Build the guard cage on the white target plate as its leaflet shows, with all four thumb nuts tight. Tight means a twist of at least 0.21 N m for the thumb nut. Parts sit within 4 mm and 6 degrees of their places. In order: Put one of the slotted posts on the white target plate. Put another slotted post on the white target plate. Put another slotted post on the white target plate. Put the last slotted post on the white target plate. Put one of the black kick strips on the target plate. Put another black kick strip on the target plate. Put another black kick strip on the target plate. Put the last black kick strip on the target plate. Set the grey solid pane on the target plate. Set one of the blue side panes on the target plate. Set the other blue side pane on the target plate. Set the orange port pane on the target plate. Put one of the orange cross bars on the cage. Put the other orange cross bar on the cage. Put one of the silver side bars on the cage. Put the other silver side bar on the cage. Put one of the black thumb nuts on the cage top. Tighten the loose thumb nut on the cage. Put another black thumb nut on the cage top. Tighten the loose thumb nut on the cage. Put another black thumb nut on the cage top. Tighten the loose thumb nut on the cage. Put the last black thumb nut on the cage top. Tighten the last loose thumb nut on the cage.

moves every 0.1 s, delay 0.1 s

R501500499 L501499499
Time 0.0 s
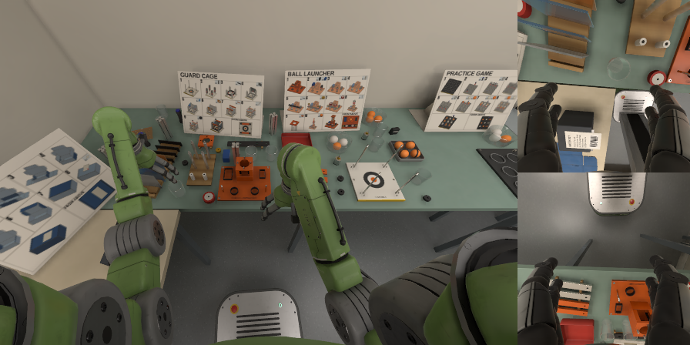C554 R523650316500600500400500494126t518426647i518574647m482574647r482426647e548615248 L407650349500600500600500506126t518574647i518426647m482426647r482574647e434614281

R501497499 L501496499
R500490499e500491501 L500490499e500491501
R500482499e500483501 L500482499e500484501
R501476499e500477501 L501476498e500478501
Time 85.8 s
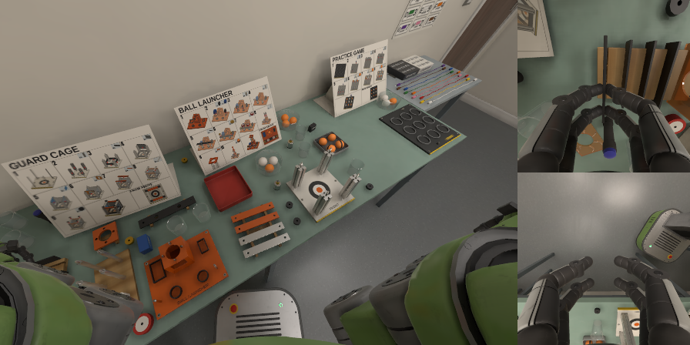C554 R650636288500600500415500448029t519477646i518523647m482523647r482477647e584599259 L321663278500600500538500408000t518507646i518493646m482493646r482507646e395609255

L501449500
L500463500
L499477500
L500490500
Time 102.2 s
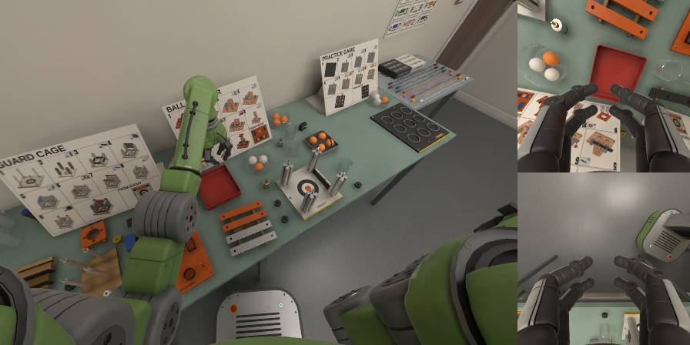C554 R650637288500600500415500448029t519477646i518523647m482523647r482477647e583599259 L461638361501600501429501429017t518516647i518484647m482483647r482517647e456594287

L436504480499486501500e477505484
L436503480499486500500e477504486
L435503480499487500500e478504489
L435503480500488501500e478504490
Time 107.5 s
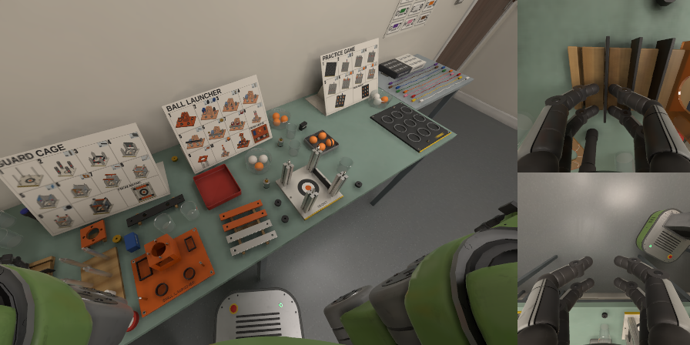C554 R650636288500600500415500448029t519477646i518523647m482523647r482477647e584598259 L314675271500600499539499408010t518513647i518487647m482486647r482514647e389607253

L501499498t500495500i500505500m500506500r500495500
Lt500495500i500505500m500506500r500494500
Lt500499499i500501499m500502499r500497499
L500498499t500491495i500514493m500514493r500486493
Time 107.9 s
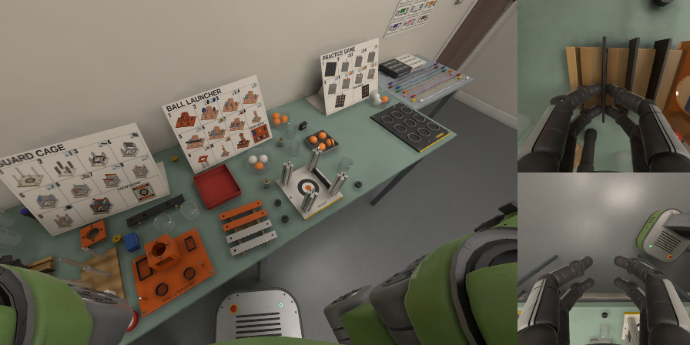C554 R650636288500600500415500448029t519477646i518523647m482523647r482477647e584598259 L314675270500600499539499408002t518508647i518491647m482491647r482509647e389607253

L500491499t500482490i500526485m500527484r500474485
L501481499t500476486i500534478m500534477r500467478
L501469499
L501462499t500478487
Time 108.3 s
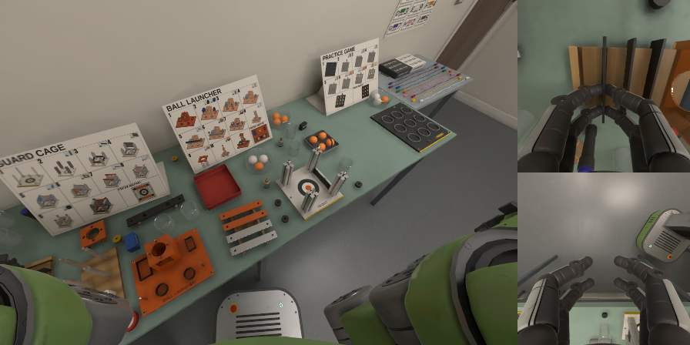C554 R650636288500600500415500448029t519477646i518523647m482523647r482477647e584598259 L314671270500600499539499408000t518506646i518493646m482493646r482507646e390605253

L501468500i500532479
L502479501500501500500
L508482506500503499500
L516478514500506499500
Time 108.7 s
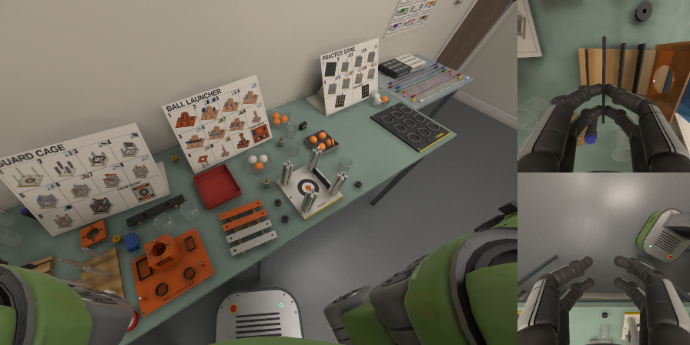C554 R650636288500600500415500448029t519477646i518523647m482523647r482477647e584598259 L314658270499600499538500408000t518506646i518493646m482493646r482507646e390600253

L526469525500509500500
L534463533500511500500
L541470541500513499500
L544481547500513499500
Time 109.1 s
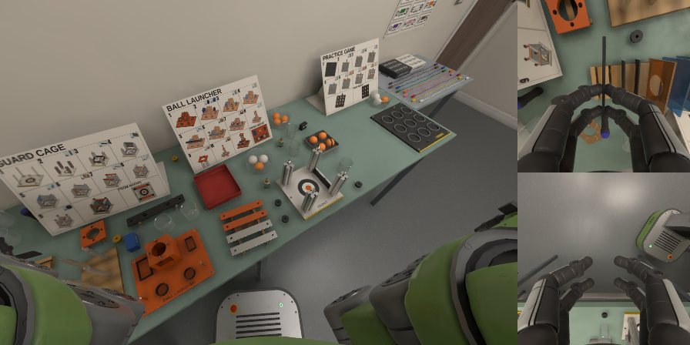C554 R650635288500600500415500448029t519477646i518523647m482523647r482477647e584598259 L325646280499600499526500404000t518506646i518493646m482493646r482507646e398597256

L545490550500513498500
L545494550500513498500
L545496551500512499500
L546497551501511499500
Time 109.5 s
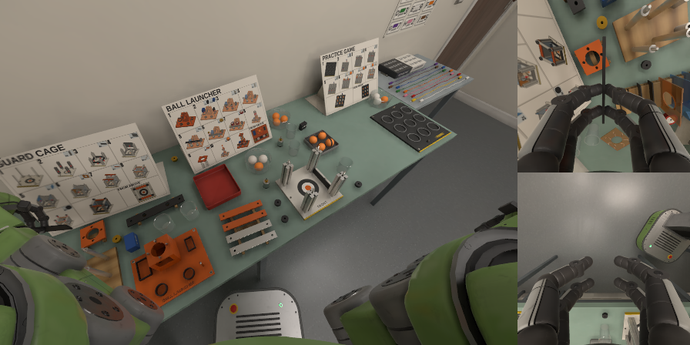C554 R650636288500600500415500448029t519477646i518523647m482523647r482477647e583598259 L344640301499600499507499400000t518506646i518493646m482493646r482507646e408595263

L548497549501511499500
L549496548500510499500
L550496546500509499500
L552497544501509499500
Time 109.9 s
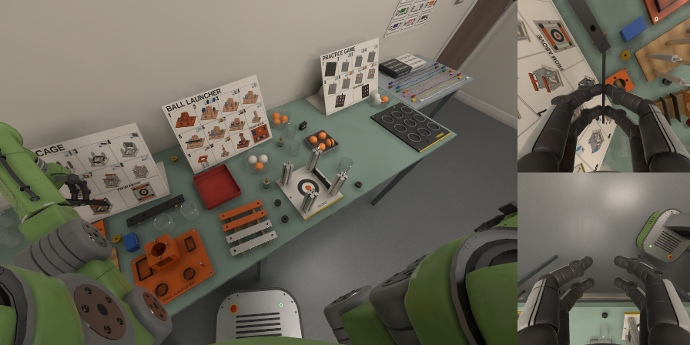C554 R650636288500600500415500448029t519477646i518523647m482523647r482477647e584598259 L361639320499600499493499400000t518506646i518493646m482493646r482507646e418594271

L555498540501509499500
L556497537501508499500
L558497533500508499500
L560496530500508499500
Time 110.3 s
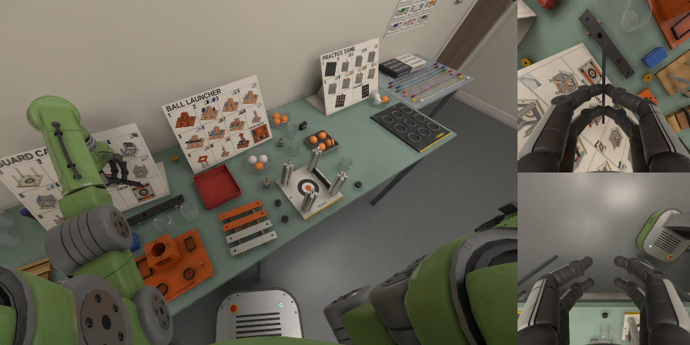C554 R650636288500600500415500448029t519477646i518523647m482523647r482477647e583598259 L384637339499600499480499402000t518506646i518493646m482493646r482507646e427592277

L562497526501507499500
L563498523501507499500
L564497519500508499500
L565496515500508499500
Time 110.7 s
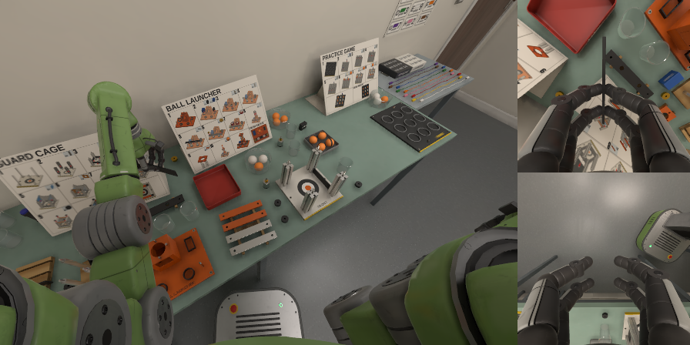C554 R650636288500600500415500448029t519477646i518523647m482523647r482477647e583598259 L415636353499600500468499405000t518506646i518493646m482493646r482507646e437590281

L565498511500508499500
L566498507500508499500
L566497503501508499500
L567496500501509499500
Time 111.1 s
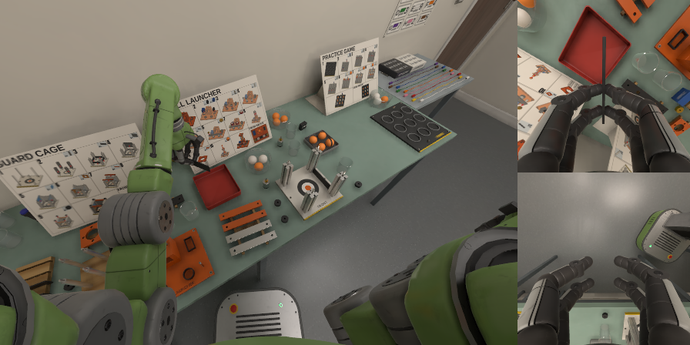C554 R650636288500600500415500448029t519477646i518523647m482523647r482477647e583598259 L443635359499600499456499410000t518506646i518493646m482493646r482507646e448587283

L566497497500509499500
L566497495500509499500
L566496494500510499500
L565496493500511499500
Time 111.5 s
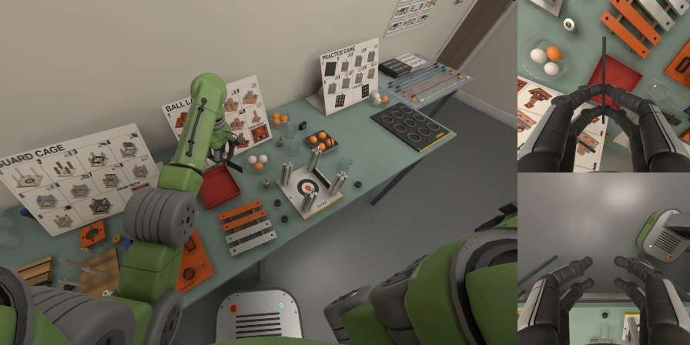C554 R650636288500600500415500448029t519477646i518523647m482523647r482477647e583598259 L473634358499600500445499417000t518506646i518493646m482493646r482507646e459585284

L566496492500512499500
L566496492500513499500
L566495493500513499500
L565496494500514498500
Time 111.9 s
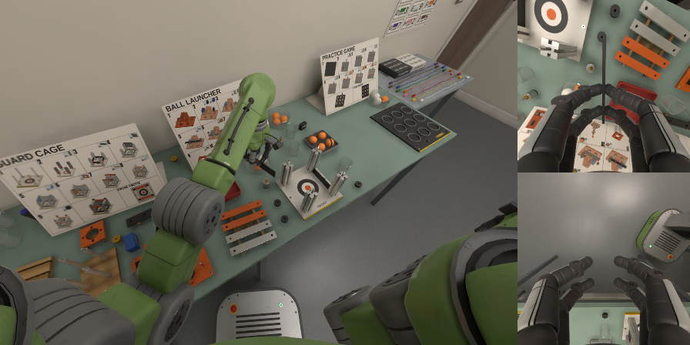C554 R650636288500600500415500448029t519477646i518523647m482523647r482477647e583598259 L502633355499600500430499428000t518506646i518493646m482493646r482507646e472583286

L563497496500514498500
L558498497501514499500
L544499498501511499500
L527500499501507499500
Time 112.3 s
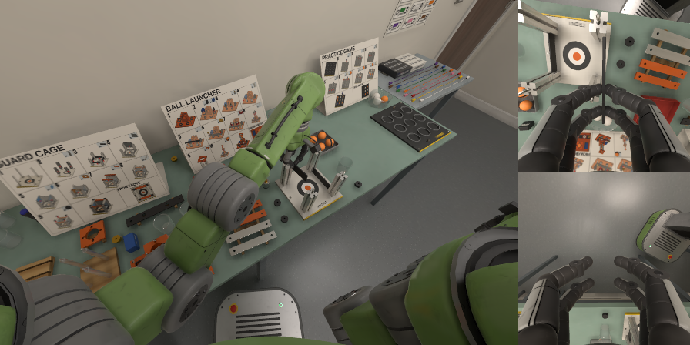C554 R650636288500600500415500448029t519477646i518523647m482523647r482477647e582598259 L530632353499600499417499444000t518506646i518493646m482493646r482507646e486579291

L511500500
L501499500501501498500
L498499499
hold
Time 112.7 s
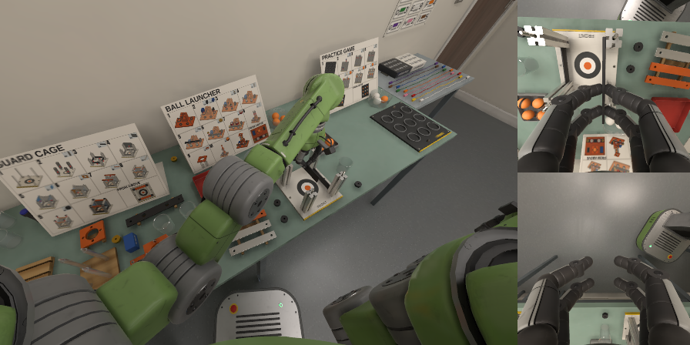C554 R650636288500600500415500448029t519477646i518523647m482523647r482477647e582598259 L538632354500600500414500450000t518506646i518493646m482493646r482507646e491578292

hold
hold
hold
L498499499
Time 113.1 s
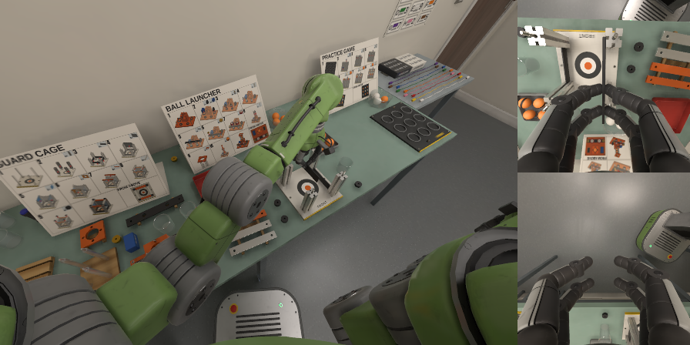C554 R650636288500600500415500448029t519477646i518523647m482523647r482477647e582598259 L538632354500600500414500450000t518506646i518493646m482493646r482507646e491578292

hold
hold
hold
hold
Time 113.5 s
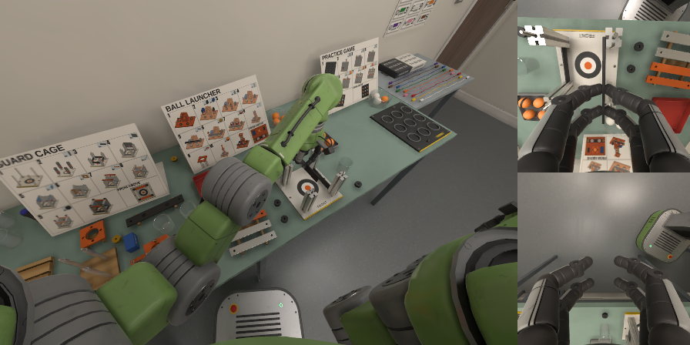C554 R650636288500600500415500448029t519477646i518523647m482523647r482477647e582598259 L538632354500600500414500450000t518506646i518493646m482493646r482507646e491578292

L498501498500501500500
L496503498e500506501
Re501500501 L496510498e500515502
Re501499501 L497517498e501520502
Re501498501 L499517499e501518502
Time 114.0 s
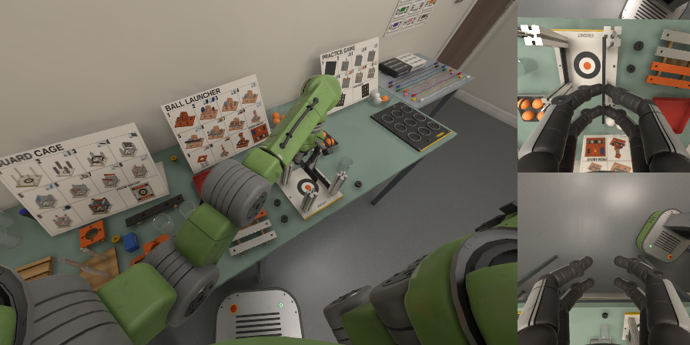C554 R650635288500600500415500448029t519477646i518523647m482523647r482477647e582597259 L537633353500600500413500450000t518506646i518493646m482493646r482507646e490581292

L499514499500500500500e501513502
L499507499e501507501
hold
L499499498m500532479
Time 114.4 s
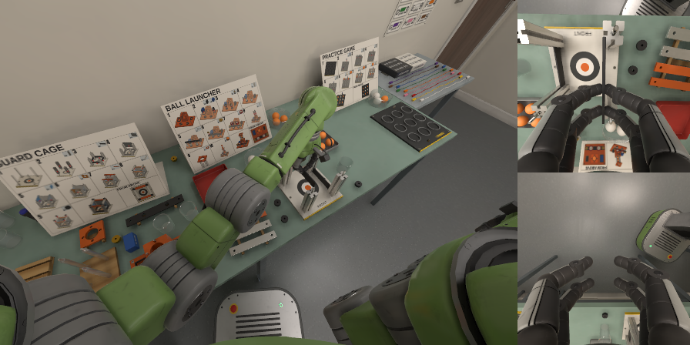C554 R650635288500600500415500448029t519477646i518523647m482523647r482477647e582597259 L537640353500600500413500450000t518506646i518493646m482493646r482507646e490587292

hold
hold
L497499498
L495500496
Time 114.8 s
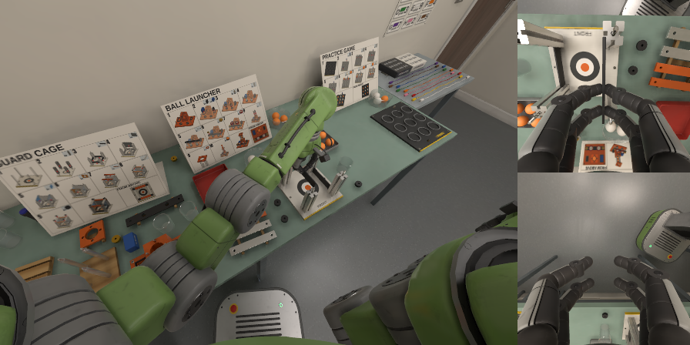C554 R650635288500600500415500448029t519477646i518523647m482523647r482477647e582597259 L537640353500600500413500450000t518506646i518493646m482493646r482507646e490587292

L494501495e497508498
Re502500501 L494500496e498509499
L494500496e498506499
L495501497e498503499
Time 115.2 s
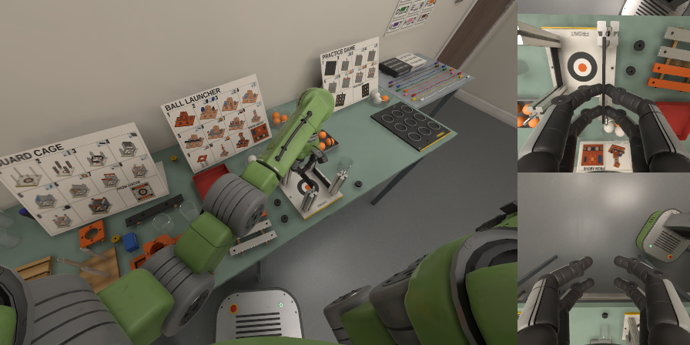C554 R650635288500600500415500448029t519477646i518523647m482523647r482477647e582597259 L535640352500600500413500450000t518506646i518493646m482493646r482507646e489590291

L497504498e499503500
L499504499e501502501
L499504498e501502501
L499504498e501503501
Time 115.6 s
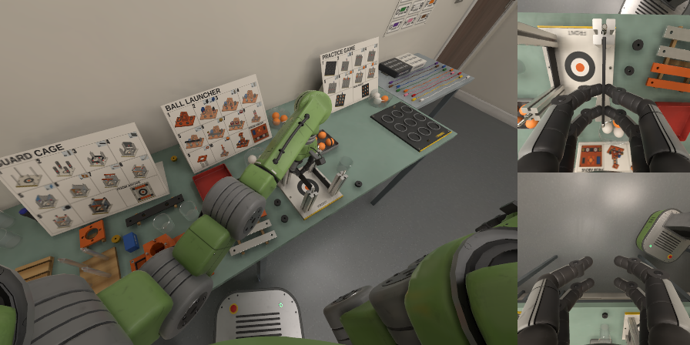C554 R650635288500600500415500448029t519477646i518523647m482523647r482477647e582597259 L534641352500600500413500450000t518506646i518493646m482493646r482507646e488591290

L499504498
L499503499
L499501499
hold
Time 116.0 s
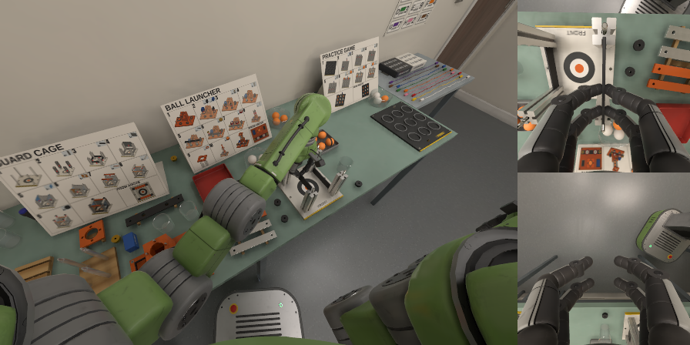C554 R650635288500600500415500448029t519477646i518523647m482523647r482477647e582597259 L534643352500600500413500450000t518506646i518493646m482493646r482507646e488592290

hold
L499503499
L499510499
L499519499
L499528498
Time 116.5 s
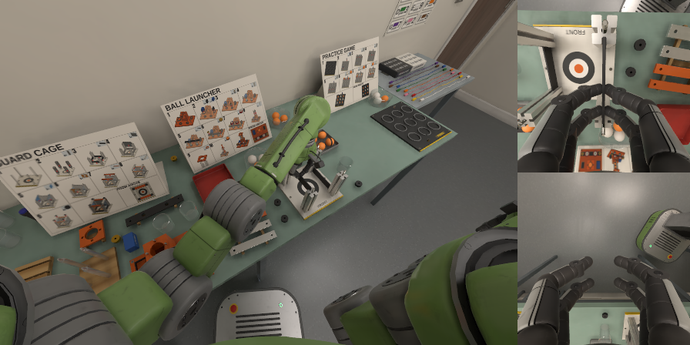C554 R650635288500600500415500448029t519477646i518523647m482523647r482477647e582597259 L534645352500600500413500450000t518506646i518493646m482493646r482507646e488594290

L499538498
L499544499500500499500
L498541499
L499533499
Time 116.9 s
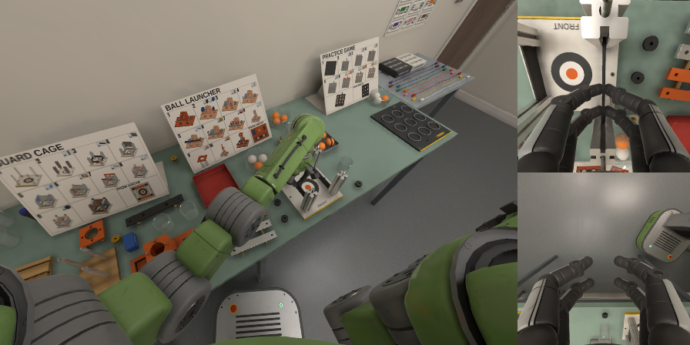C554 R650635288500600500415500448029t519477646i518523647m482523647r482477647e582597259 L534661352500600499413500450000t518506646i518493646m482493646r482507646e488601290

L499522498
L499513498
hold
L499501499
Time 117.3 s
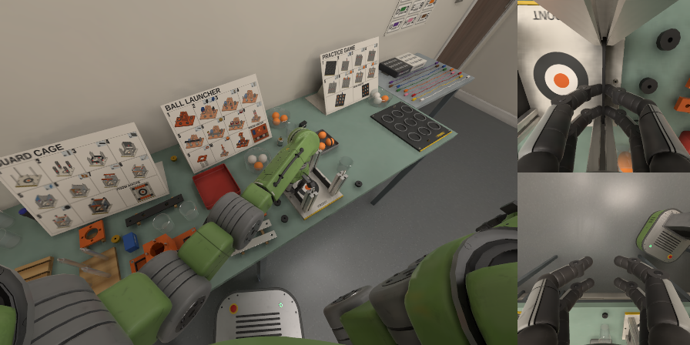C554 R650635288500600500415500448029t519477646i518523647m482523647r482477647e582597259 L534672351500600499413500450000t518506646i518493646m482493646r482507646e488606290

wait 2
L499499499t500488494i500518491m500517491r500483491
Lt500499500i500501500m500501500r500499500
Lt500501500i500499500m500499500r500501500
Lt500501500i500499500m500499500r500501500
Lt500502499i500499499m500499499r500501499
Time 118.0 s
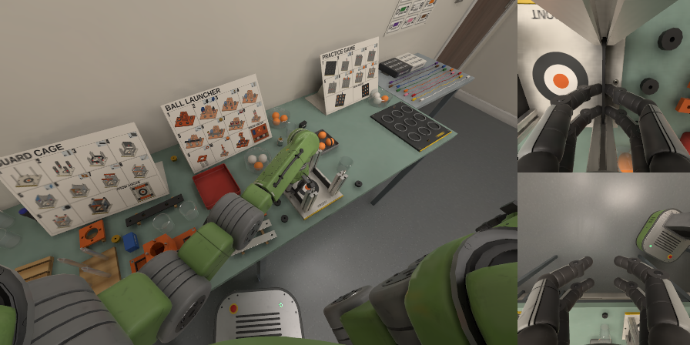C554 R650635288500600500415500448029t519477646i518523647m482523647r482477647e582597259 L534672352501600499413500450001t518508646i518491647m482491647r482508647e488606290

L499498499t500502499i500498499m500498499r500502499
L499491499t500508500i500493500m500492500r500507500
L499481499r500508500
L499465499t500505501m500495501r500505501
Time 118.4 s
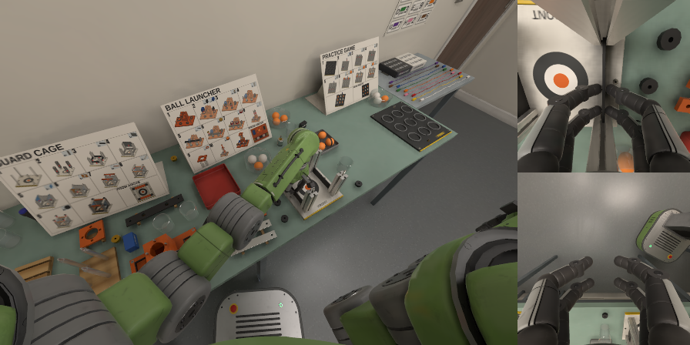C554 R650635288500600500415500448029t519477646i518523647m482523647r482477647e582597259 L534671352501600499413500450007t518511646i518488646m482489646r482511646e487605290

L499450499
L499441499e503472504
L499438499e504470506
L500440499
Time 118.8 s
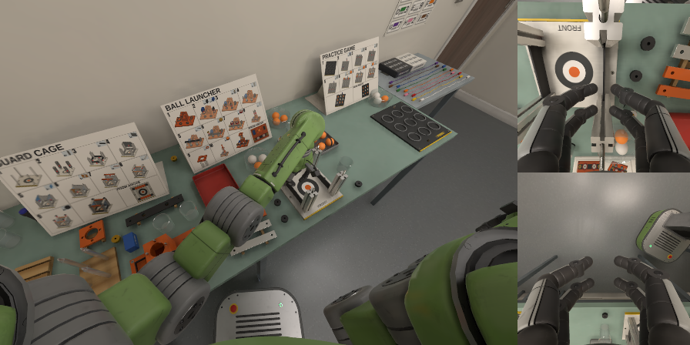C554 R650635288500600500415500448029t519477646i518523647m482523647r482477647e582597259 L534652352501600500413501450017t518517647i518483646m482484647r482516647e487598290

L499446499
L499461499
L497476499
L488490498500497500500
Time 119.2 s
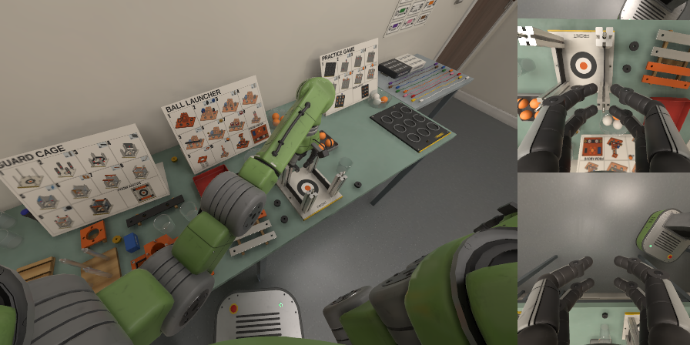C554 R650636288500600500415500448029t519477646i518523647m482523647r482477647e582598259 L534632352501600500413501450017t518516647i518483646m482484647r482516647e488586291

L476498498500494500500
L459504498499490500500
L444505498499486501500
L436506499500485500500
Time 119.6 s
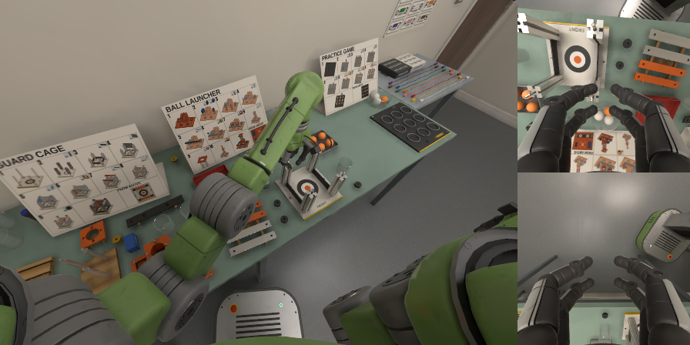C554 R650636288500600500415500448029t519477646i518523647m482523647r482477647e582598259 L524630351501600500418501443017t518516647i518483646m482484647r482516647e482586288

L433506501500485500500
L433505503499486501500e470509493
L433505504499487501500e473511496
Re501500501 L433505505499488501500e474513498
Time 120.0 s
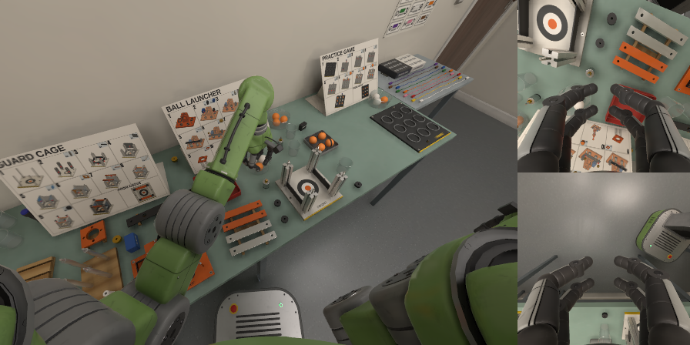C554 R650636288500600500415500448029t519477646i518523647m482523647r482477647e583598259 L496632352501600500432501426017t518516647i518483646m482484647r482516647e468590283

L432505505500489501500
L432504504500489501500
L432504502500490501500
L433503500500491501500
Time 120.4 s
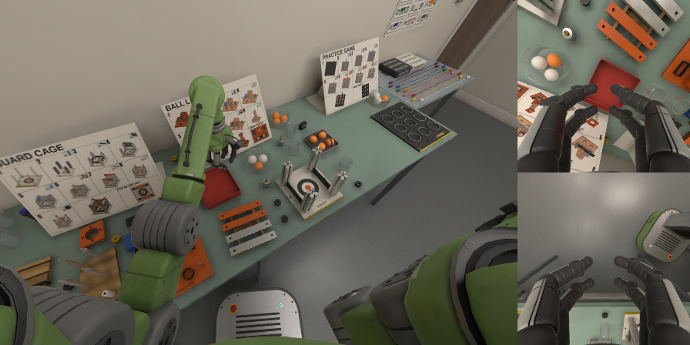C554 R650635288500600500415500448029t519477646i518523647m482523647r482477647e583597259 L471633354501600500444501417017t518516647i518483646m482484647r482516647e456594281

L433503498500491501500
Re500499501 L433503494500491501500e476506500
L434503491500492501500e476507499
L434503487500493501500e476505497
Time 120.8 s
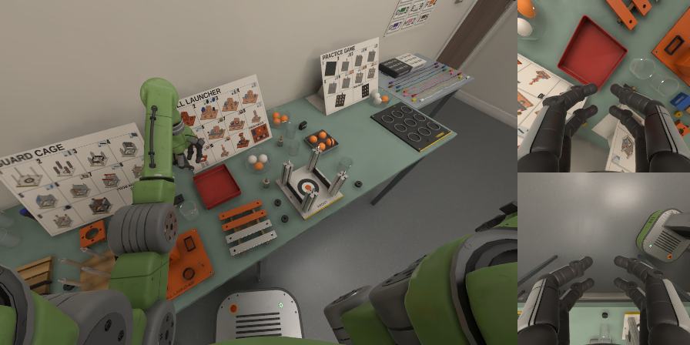C554 R650635288500600500415500448029t519477646i518523647m482523647r482477647e583597259 L438635354501600500458500409017t518516647i518483646m482484647r482516647e445596281

L435503484500492501500
L436503480500492500500
L437503476500493500500
L439503472500493501500
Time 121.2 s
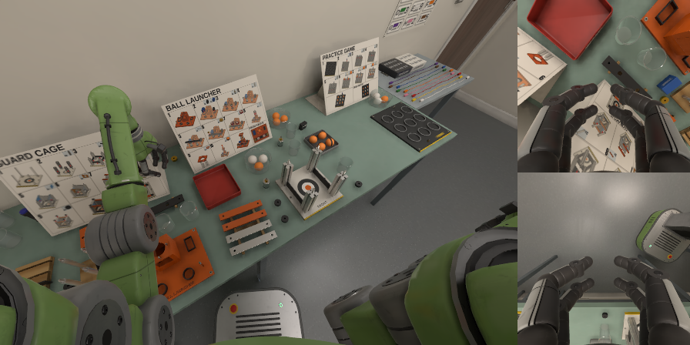C554 R650635288500600500415500448029t519477646i518523647m482523647r482477647e583597259 L414637349501600500468500405017t518516647i518483646m482484647r482516647e435597279

L441502469500493501500
L443502465500492501500
L445503462500492501500e480506488
Re500500501 L448504458500492501500e481508486
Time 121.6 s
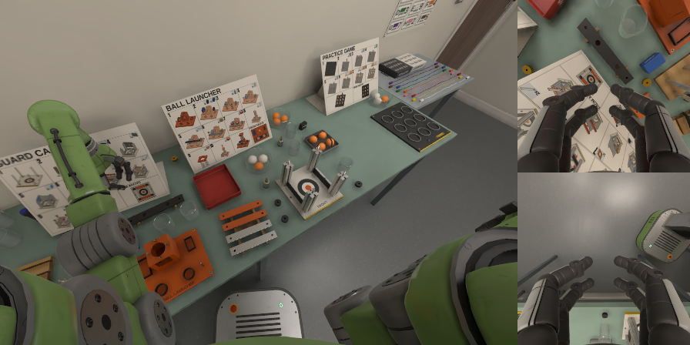C554 R650635288500600500415500448029t519477646i518523647m482523647r482477647e583597259 L384638335501600500480501402017t518516647i518483646m482484647r482516647e425598274

L450503455500492501500e482504485
L453503453499491501500e483500483
L455503451499491501500e484499483
L457503449500490501500
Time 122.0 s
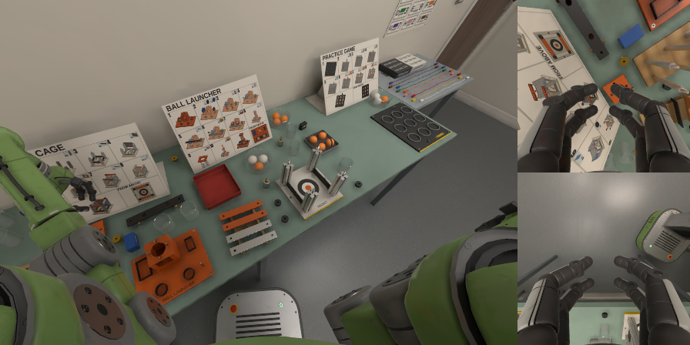C554 R650635288500600500415500448029t519477646i518523647m482523647r482477647e583597259 L365640319501600501490501400017t518516647i518483646m482484647r482516647e417600267

L460504447500490501500
L461504446499489501500
L461504446499488501500
L462505446500487501500
